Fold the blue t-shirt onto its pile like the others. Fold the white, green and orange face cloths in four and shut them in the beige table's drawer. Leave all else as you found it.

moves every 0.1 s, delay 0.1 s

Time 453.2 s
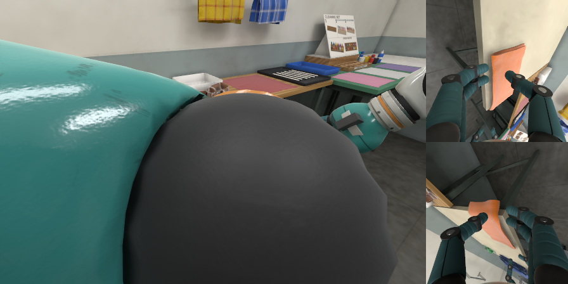C534 R550556326448578535511547412032t500475646i512524647m488524647e627454291 L490553296477574563461434564028t500523645i512478647m488478646e432490250 E469534

R505501504489506505500 L495496506498500498500
R504502504489506505500t500499500i500501500m500502500 L495495506498500499500
R504502504489506505500i500501500 L495495506498500498500
R504501505489506505500t500499500i500502500 L494496507498501498500
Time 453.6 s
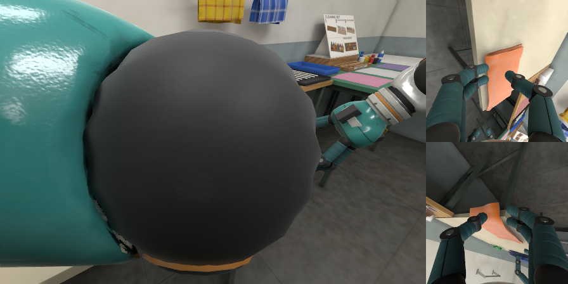C534 R552557328445579526499531405033t500474646i512525647m488525647e626453291 L488551299479577560459437566028t500523645i512478647m488478646e429488249 E469534

R504502506489506505500t500499500i500501500 L493496507498501498500
R504502506489506505500t500498500i500501500m500501500 L493495506499501498500
R505503506489507505500t500499500i500501500 L492495506499501498500
R504503506489507505500t500499500m500501500 L491495506498501498500
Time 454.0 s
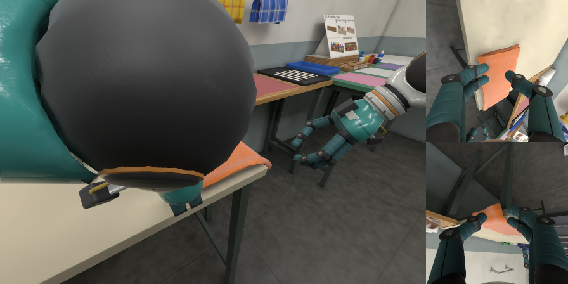C534 R553557330440578518488514402036t500473646i512526647m488526647e622450295 L485549302482579559458440568028t500523645i512478647m488478646e426486248 E469534

R504503506489507505500t500499500i500501500 L490495506498501497500
R503503507489506506500i500501500m500501500 L490495505
R502503507489506506500t500499500i500501500 L490496504499500498500
R502503507489507505500t500499500i500502500m500502500e497506504 L490496504498501497500
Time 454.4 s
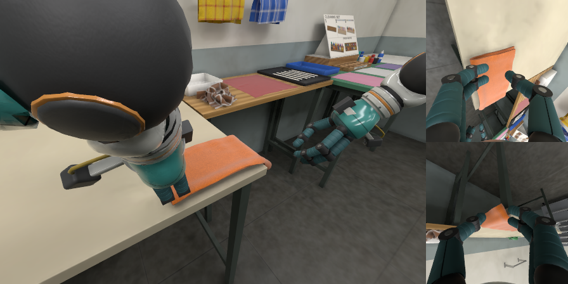C534 R555559333435575512477496403038t500472646i512527647m488527647e619451298 L481547304485581557457443570028t500523645i512478647m488478646e421483246 E469534

R501502506489507505500t500499500 L489495504498501497500
R501503505489507505500t500498500 L489494504499501498500
R499504505489506505500t500499500 L489496502498501498500
R499503506490506506500t500499500i500501500m500501500 L489495502
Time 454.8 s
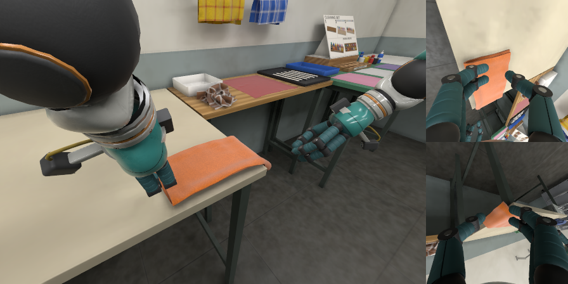C534 R555560335430571507468477408041t500471646i512529647m488529647e617454301 L476546306489583555456446572028t500523645i512478647m488478646e416481244 E469534

R499503505490506506500t500499500 L488495501500501498500
R499503504489506506500i500502500m500502500 L487495500500501497500
R498503505489506507500t500499500i500501500 L485495499
R498503505489506507500t500498500i500502500 L483495498500501498500
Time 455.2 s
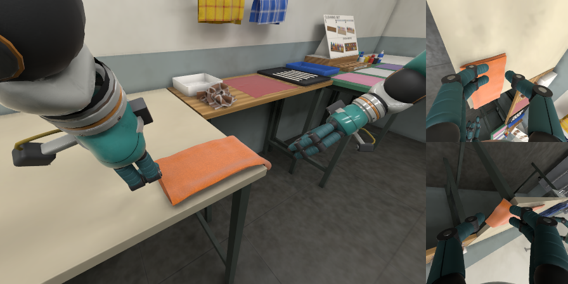C534 R554561338424565502463460416043t500469646i512530647m488529647e614458304 L471543306493584554455448573028t500523645i512478647m488478646e411479240 E469534

R498503506489506506500i500501500 L482495497500501498500
R497503506490506506500i500501500m500501500 L481495496500501498500
R498503505490506507500i500501500 L481495495500501498500
R498503505489506507500t500499500m500502500 L480495494500501498500
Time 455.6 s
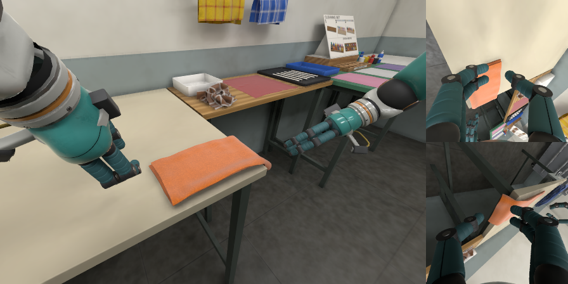C534 R553563340418557499461443428046t500468646i512531647m488531647e611464306 L463541305496584554455450574028t500523645i512478647m488478646e404476234 E469534

R497503505489506507500i500501500 L480494494500501498500
R497503505490506507500t500498500i500502500 L480494493500501498500
R498503505490505506500t500499500 L480495493500501498500
R498503504489505506500t500499500m500501500 L481495492500501498500
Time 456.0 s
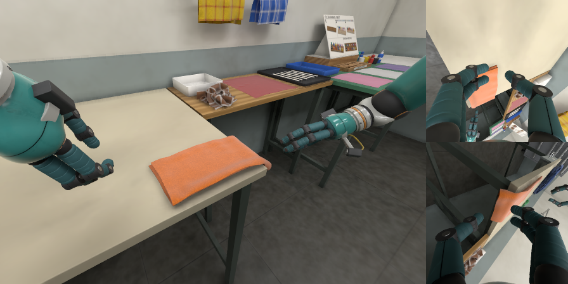C534 R552564342412548498462428442048t500467646i512532647m488532647e608470308 L454539302499584555455451574028t500523645i512478647m488478646e397473226 E469534

R497503504489505507500t500499500 L481495491
R497504504490504508500i500501500m500502500e490519504 L480495490500500499500
R496503504490504509500t500499500 L480494489
R496503504489503509500t500498500i500502500 L478494489
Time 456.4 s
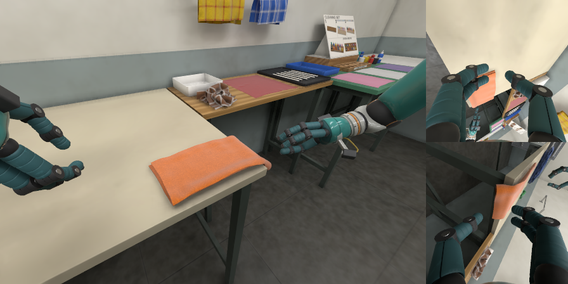C534 R551565344407538497467416457050t500466646i512533647m488533647e605478309 L446536298501584555454452575028t500523645i512478647m488478646e391470218 E469534

R495502504490503509500t500499500 L478493489e490486479
R495503502490503509500t500498500m500501500 L478495488
R494503502490503509500t500499500 L478494487
R494503502490503508500i500501500m500501500 L477494487
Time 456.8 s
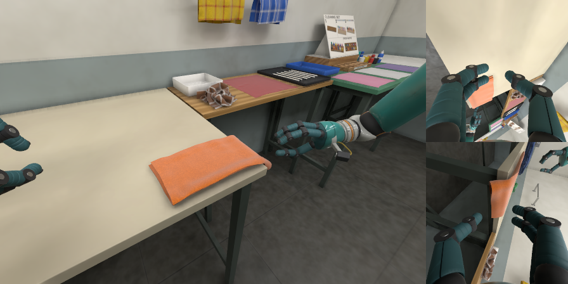C534 R549565346403524496478406473053t500465646i512534647m488534647e601488309 L436533293501584555454452575028t500523645i512478647m488478646e386465208 E469534

R494503501490503508500t500499500 L476494487
R493503501490504508500i500501500m500501500 L478495487
R494503501491503507500 L481496489
R496501501494502506500 L485497491
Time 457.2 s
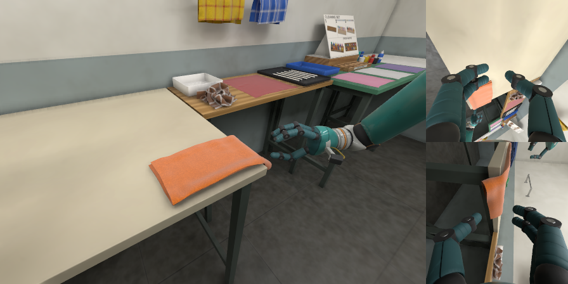C534 R546566346401511498489401489054t500464646i512535647m488535647e597497307 L426531287501584555454452575028t500523645i512478647m488478646e383461197 E469534

R497501501496501504500 L489498494
R498501500497501503500 L492498496
R498500500498501502500
L499499499
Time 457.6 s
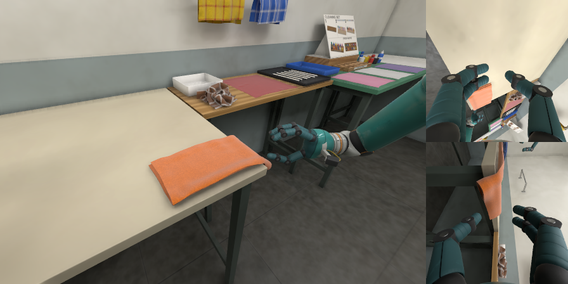C534 R544567347400504500496400497055t500463646i512535647m488535647e595502306 L420530284501584555454452575028t500523645i512478647m488478646e382459192 E469534

hold
L500500500
R500501500t500499500i500501500m500501500
R497502500
R493504499499500501500t500498500i500502500m500503500
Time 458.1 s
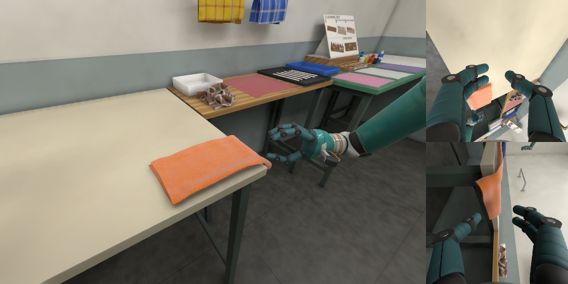C534 R544567347400504500496400497055t500463646i512535647m488535647e595503305 L420529284501584555454452575028t500523645i512478647m488478646e382458191 E469534

R489505499499500502500t500498500i500502500
R486507499499500502500t500497500i500503500m500503500
R484505500499500502500
R483503499498500502500
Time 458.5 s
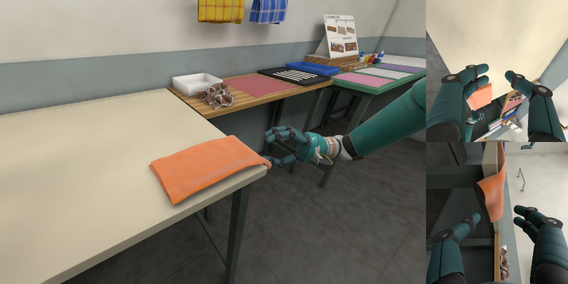C534 R540569347400502500498400499059t500461646i512537647m488538647e592506305 L420529284501584555454452575028t500523645i512478647m488478646e382458191 E469534

R483502500
R483501499
R486500500
R490500501e495496505
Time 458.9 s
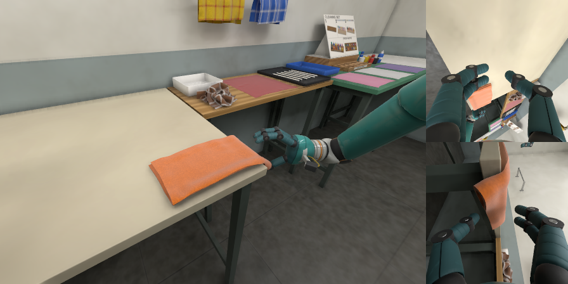C534 R532570346400500500500400500062t500460646i512539647m488539647e589508305 L420529284501584555454452575028t500523645i512478647m488478646e382458191 E469534

R492500500e495497504
R494500500
hold
hold
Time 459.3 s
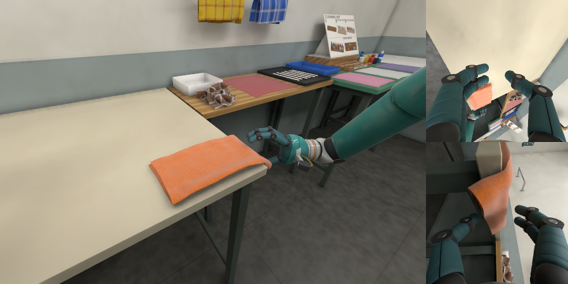C534 R528569346400500500500400500062t500460646i512539647m488539647e587506307 L420529284501584555454452575028t500523645i512478647m488478646e382458191 E469534

hold
hold
R497498499t500501500i500499500m500499500
R494497498t500506499i500496499m500496499
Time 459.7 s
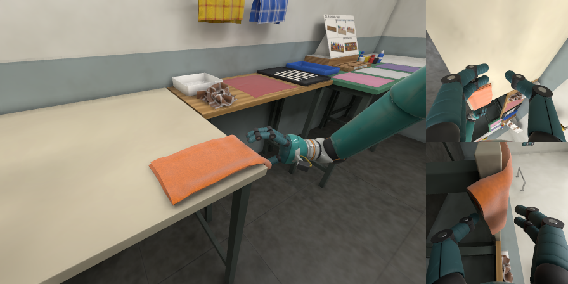C534 R528569346400500500500400500062t500460646i512539647m488539647e587506306 L420529284501584555454452575028t500523645i512478647m488478646e382458191 E469534

R496497499t500503500i500497500m500497500
R499498500t500507499i500495499m500495499
R501498501t500515497i500488498m500487498
R502498500t500505500i500495500m500495500
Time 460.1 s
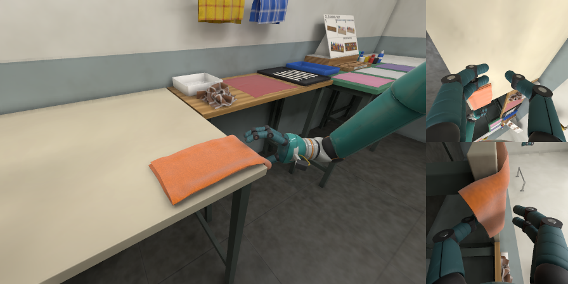C534 R526568346400500500500400500052t500466645i512534646m488534646e587504307 L420529284501584555454452575028t500523645i512478647m488478646e382458191 E469534

R502498500t500500501i500500501m500499501
R502498501t500503500i500497500m500497500
R502497501t500501501i500498501m500498501
R503497501t500504500i500497500m500496500
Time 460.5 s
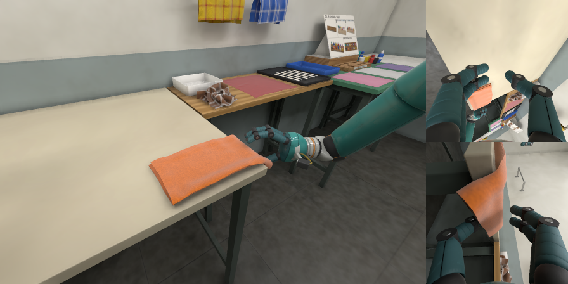C534 R527567346400500500500400500040t500472645i512529646m488529646e588504308 L420529284501584555454452575028t500523645i512478647m488478646e382458191 E469534

R503498501t500512497i500490498m500490498
R502499500t500504500i500496500m500495500
R502498500t500501501i500496501
Rt500502500i500498500m500498500
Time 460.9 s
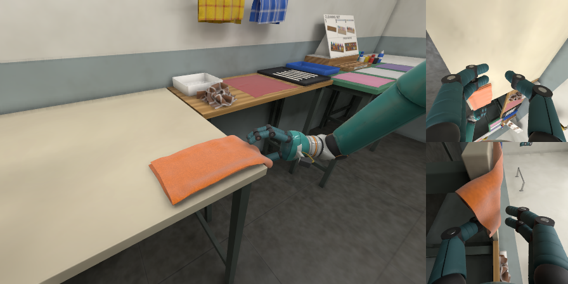C534 R528566346400500500500400500026t500479644i512523645m488522646e589503308 L420529284501584555454452575028t500523645i512478647m488478646e382458191 E469534

R500498500t500513496i500490497m500490497
Rt500503500i500496500m500496500
R500499500i500498501
R501499500t500499501i500501501m500500501
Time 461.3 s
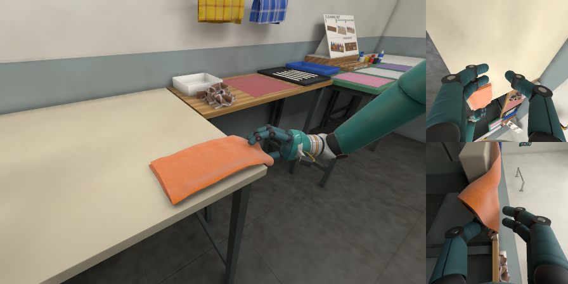C534 R529566346400500500500400500015t500485643i512517645m488517645e590502308 L420529284501584555454452575028t500523645i512478647m488478646e382458191 E469534

R501498500t500511497i500492498m500492498
Rt500502501i500496500m500496500
R500499500t500501502m500497501
R500499500t500499503i500499502m500499502
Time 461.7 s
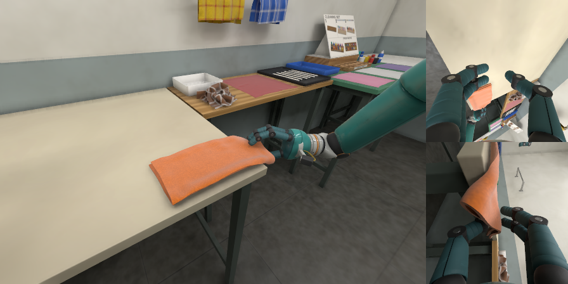C534 R529565346400500500500400500009t500488644i512514645m488513645e590501308 L420529284501584555454452575028t500523645i512478647m488478646e382458191 E469534

R500499500t500502501i500497501m500497501
R500499500
Rt500510496i500493497m500492497
Rt500518491i500487494m500486494
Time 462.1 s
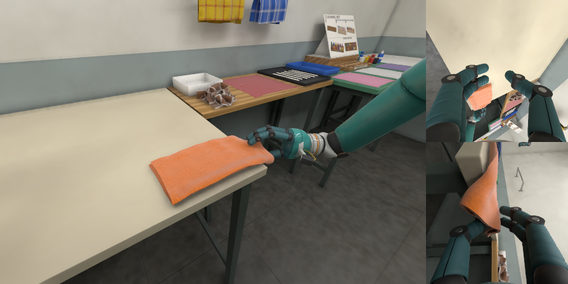C534 R529565346400500500500400500006t500488646i512512647m488511647e590500309 L420529284501584555454452575028t500523645i512478647m488478646e382458191 E469534

Rt500521489i500484493m500483492
Rt500525485i500481491m500479490
R499499499t500525485
Ri500482491
Rm500479489
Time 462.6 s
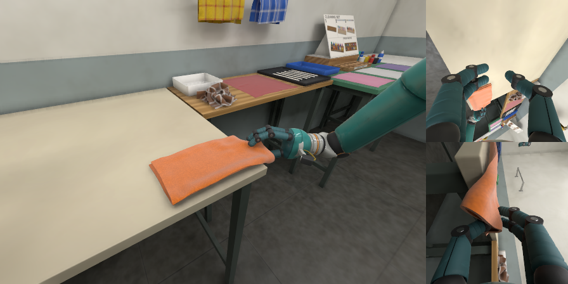C534 R529565346400500500500400500000t500492644i512509645m488509646e590500309 L420529284501584555454452575028t500523645i512478647m488478646e382458191 E469534

hold
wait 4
R500498500502500498500
R500496500503500495500
R500494501505500492500
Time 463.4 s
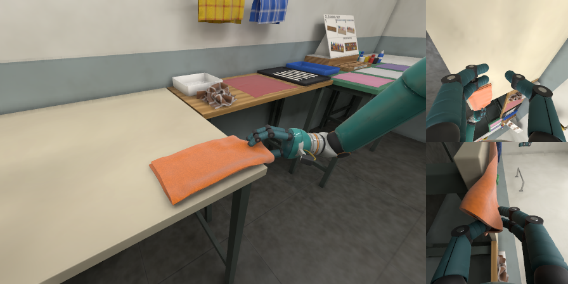C534 R529564346400501500499400499000t500492644i512509645m488509646e591499309 L420529284501584555454452575028t500523645i512478647m488478646e382458191 E469534

R499492500506500490500
R498491499507500489500
R497491498507500489500m500479490
R497491498507500489500e507469505
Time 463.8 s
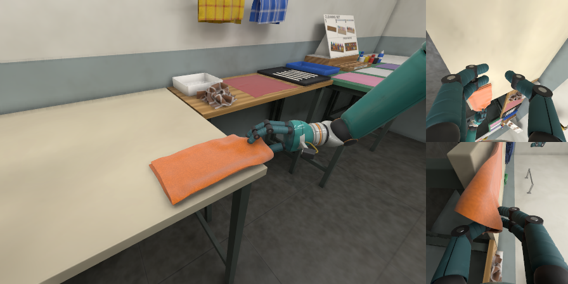C534 R528561346401515501485402491000t500492644i512508645m488509646e596487312 L420529284501584555454452575028t500523645i512478647m488478646e382458191 E469534

R496491498507499489500
R496491498506499489500
R496490497506500489500
R496491497507500489500
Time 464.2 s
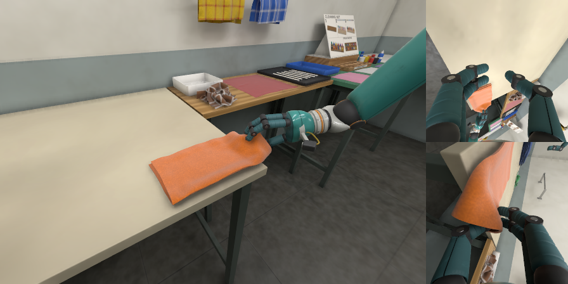C534 R527558345405531503469407481000t500492644i512508645m488509645e599474313 L420529284501584555454452575028t500523645i512478647m488478646e382458191 E469534

R495491497507500489500
R494490497506500489500
R493490496506500489500
R492490495507500489500
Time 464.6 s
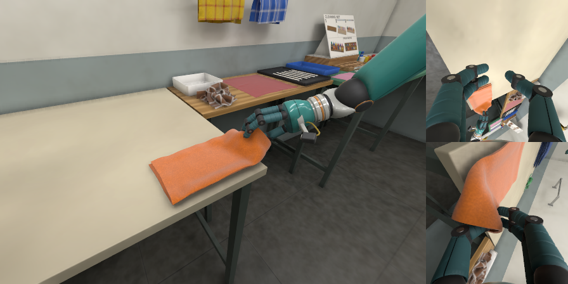C534 R525554344412546508454416472000t500492644i512508644m488509645e603463311 L420529284501584555454452575028t500523645i512478647m488478646e382458191 E469534

R490489495507500489500
R490489495507500489500
R490489494507499489500
R489490494506499489500
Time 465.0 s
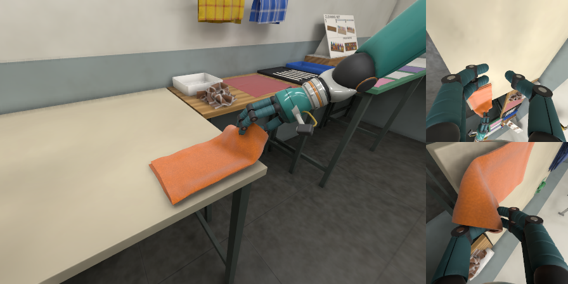C534 R521550342420559513441428464000t500492644i512508644m488508645e606456309 L420529284501584555454452575028t500523645i512478647m488478646e382458191 E469534

R489491494506500489500
R489492493507500489500
R490493493507500489500
R491494494506500489500
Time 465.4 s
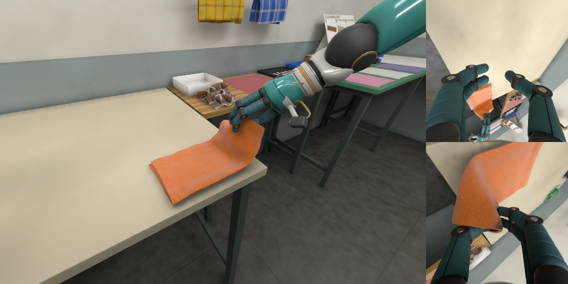C534 R516546339431570519430443457000t500492644i512507644m488508645e608454308 L420529284501584555454452575028t500523645i512478647m488478646e382458191 E469534

R490494494506500489500e497505503
R489493494507500489500e493504505
R490494494507500489500
R489493495507500490500
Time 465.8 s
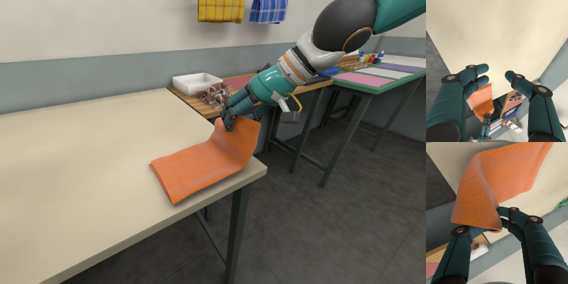C534 R513543336444579526422460452000t500492644i512507644m488508645e606456309 L420529284501584555454452575028t500523645i512478647m488478646e382458192 E469534

R490495494507500489500
R490496493507500489500
R489496493507500489500
R489497493506500489500
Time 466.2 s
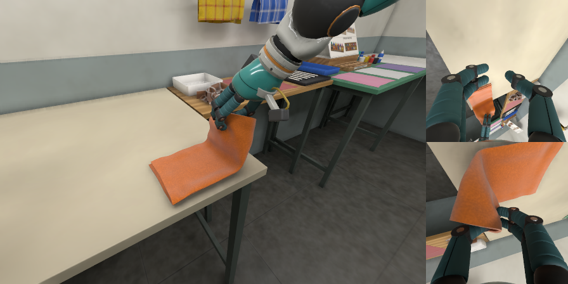C534 R508541334457583535417479449000t500492644i512507644m488508645e599457313 L420529284501584555454452575028t500523645i512478647m488478646e382458191 E469534

R489498494506500489500
R489500494507500489500
R489501493507500489500
R488502492507501489500
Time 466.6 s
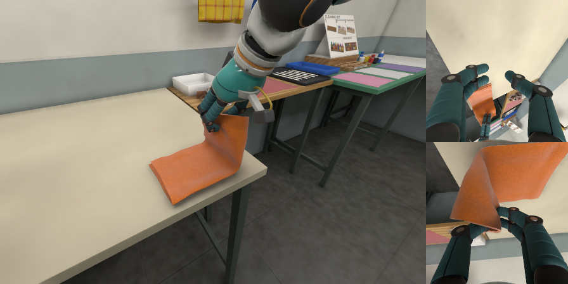C534 R504540331471585544415498448000t500491644i512507644m488508645e587458318 L420529284501584555454452575028t500523645i512478647m488478646e382458192 E469534

R488504492507501489500
R487505492507500489500
R487506492506500489500
R488507493506500489500
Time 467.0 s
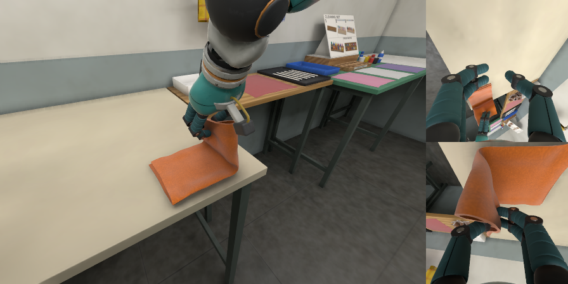C534 R499541328485584553416517449000t500491644i512507644m488507645e570461322 L420529284501584555454452575028t500523645i512478647m488478646e382458192 E469534

R488507493507500489500t500526484
R488506492507500489500
R488507492507500489500e459506494
R487509492506500489500
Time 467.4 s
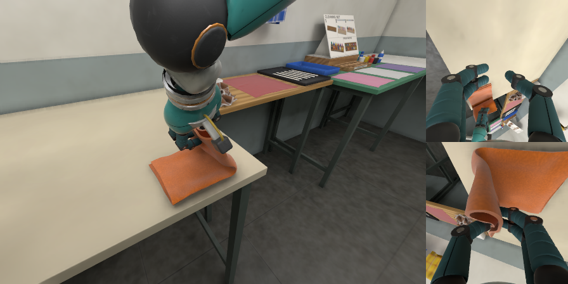C534 R494544325499580561420536452000t500491645i512506643m488507645e553465321 L420529284501584555454452575028t500523645i512478647m488478646e382458192 E469534

R485510491506500490500
R485511490506500490500
R486512490506500490500
R486511491506500491500
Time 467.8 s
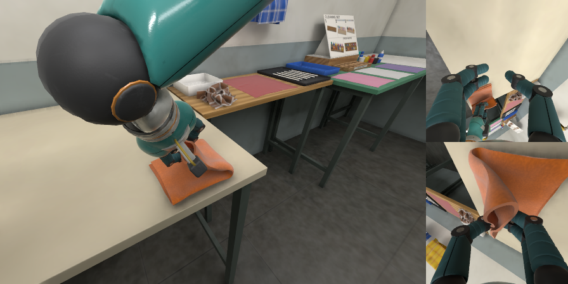C534 R488548321512573568427553456000t500491645i512506643m488507645e536469317 L420529284501584555454452575028t500523645i512478647m488478646e382458191 E469534

R487510492505500492500
R489509493503500494500
R492508494502499497500
R494506496502499498500
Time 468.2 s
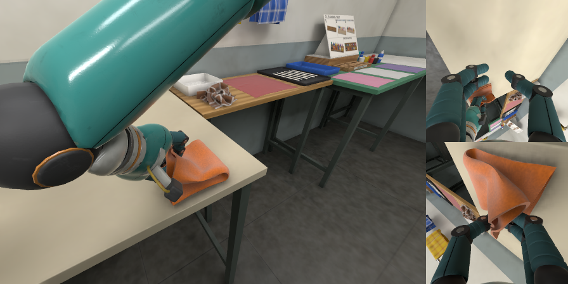C534 R482553318520566573434564460000t500491645i512506643m488507645e524475311 L420529284501584555454452575028t500523645i512478647m488478646e382458192 E469534

R495504498
R497502499500500499500
hold
hold
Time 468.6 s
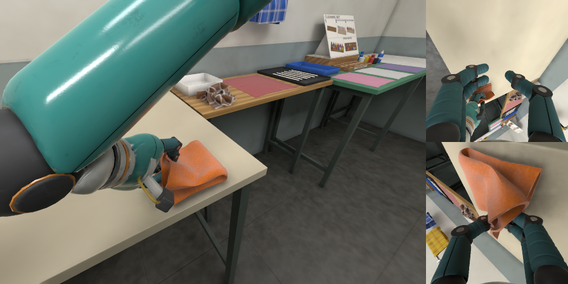C534 R480554317521564574436566461000t500491645i512506643m488507645e520477308 L420529284501584555454452575028t500523645i512478647m488478646e382458191 E469534

hold
hold
R499502498501500499500
R498505497
R497506496501500498500
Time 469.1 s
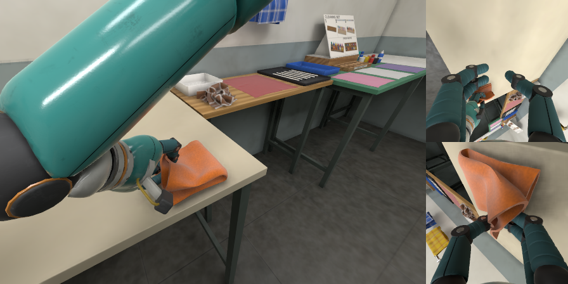C534 R480555316522563574437567461000t500491645i512506643m488507645e520478308 L420529284501584555454452575028t500523645i512478647m488478646e382458191 E469534

R496505497501500498500
hold
R499501499
hold
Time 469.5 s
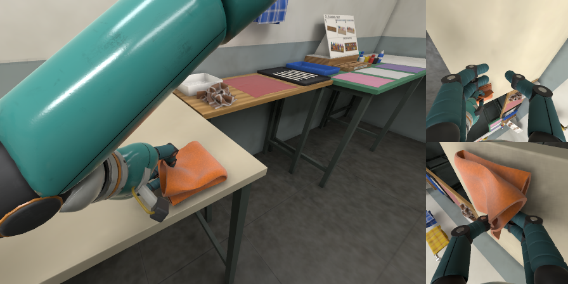C534 R479557315523562575438569462000t500491645i512506643m488507645e518480306 L420529284501584555454452575028t500523645i512478647m488478646e382458191 E469534

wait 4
R501499501
Rt500525484i500485493m500482491
R502499501t500519489i500490496m500487494
R503499501t500505497i500500501m500498499
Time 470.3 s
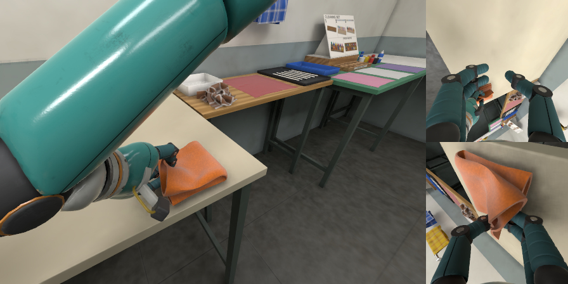C534 R479557316523562575438569462000t500491645i512506643m488507645e518480306 L420529284501584555454452575028t500523645i512478647m488478646e382458191 E469534

R502499501t500495500i500507503m500506501
R502499501t500493501i500509504m500508502
R502499501t500492501i500511503m500510502
R501499501t500493501i500507501m500507501
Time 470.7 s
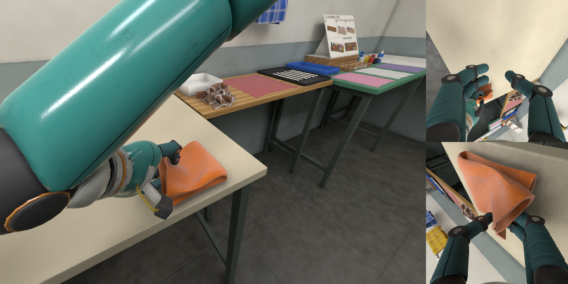C534 R480556316523562575438569462010t500486645i512513646m488513646e519479307 L420529284501584555454452575028t500523645i512478647m488478646e382458191 E469534

R501498501i500505500m500505500
Rt500497500
R500498500t500497500i500503500m500503500
Rt500497500i500503500m500503500
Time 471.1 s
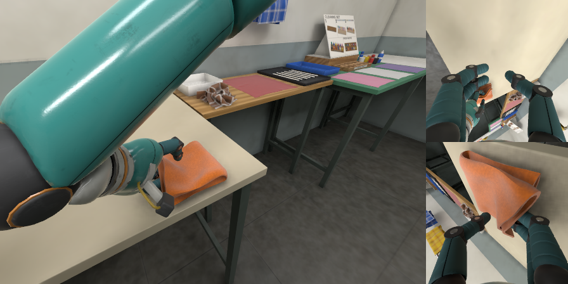C534 R481555316523562575438569462022t500480646i512519647m488519647e519479307 L420529284501584555454452575028t500523645i512478647m488478646e382458191 E469534

R499498499500500501500t500496500i500504500m500504500
R497497497499500502500
R492495492498500503500t500497500i500503500m500503500
R487494486497500504500t500497500i500503500m500503500e490491495
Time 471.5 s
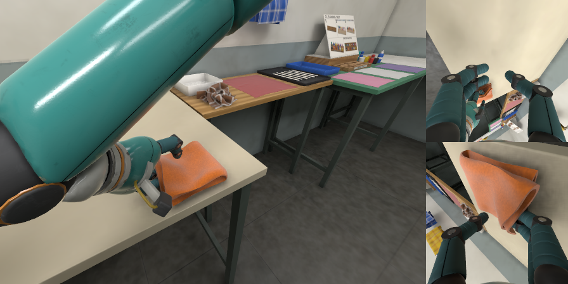C534 R480554315522563574436567461030t500476646i512522647m488523647e519478307 L420529284501584555454452575028t500523645i512478647m488478646e382458191 E469534

R485491485497500505500e490488496
R487487488496500507500i500502500m500502500
R490484491494500509500
R493479495494500509500t500498500i500502500m500502500
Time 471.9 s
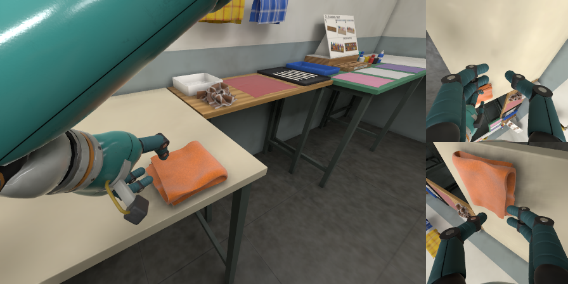C534 R474550309515569570431558458035t500474646i512525647m488525647e517474307 L420529284501584555454452575028t500523645i512478647m488478646e382458192 E469534

R495477496494500509500m500501500
R496477497494500510500m500502500
R499481500492501509500m500501500
R503486503490501508500t500499500i500502500m500501500
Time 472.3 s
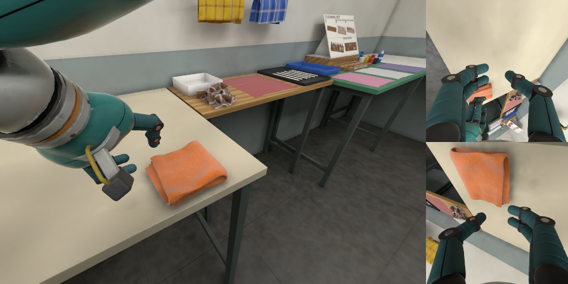C534 R471540308504577563423543453038t500472646i512527647m488527647e523468311 L420529284501584555454452575028t500523645i512478647m488478646e382458191 E469534

R507489507489501507500m500501500
R511490510488502507500t500499500
R514491513488502506500m500501500
R516492515488501506500t500499500i500501500m500501500
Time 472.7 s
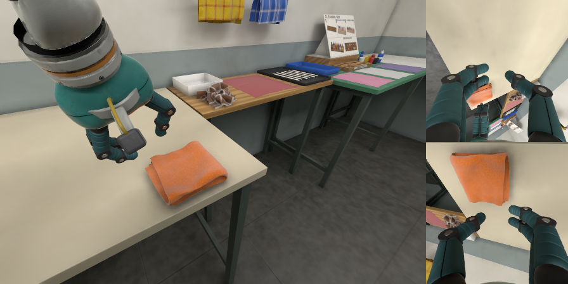C534 R475535311497587549418526449040t500471646i512528647m488528647e536464317 L420529284501584555454452575028t500523645i512478647m488478646e382458191 E469534

R518493515489501506500m500501500e543492509
R519494515489502506500t500498500i500501500m500502500e543492506
R519496515488502506500e543496504
R519498516488501506500i500501500e542498502
